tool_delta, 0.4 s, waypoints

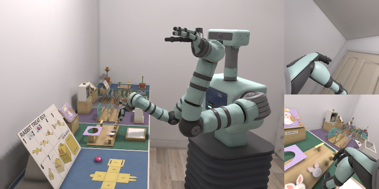R -126 604 1621, -42 89 -15, -20 7 98, 25, tips 13 13 91, 13 65 91, 5 37 63. L 94 33 856, -99 -9 -13, -16 33 93, 81, tips 13 10 103, 18 -89 104, 3 -89 105. Base. Camera 709, 1 26 97, 100 -4 0

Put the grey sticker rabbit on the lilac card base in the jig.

R507502545486454525499t500501500i500500500m500500499 L500500500 B500500500
